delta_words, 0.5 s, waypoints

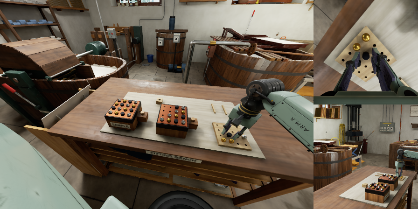R 357 430 300, 0 100 0, -57 0 82, 32. Base. Camera 485, 0 64 77, 100 0 0

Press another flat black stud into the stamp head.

R right 0 close 32 B500500500
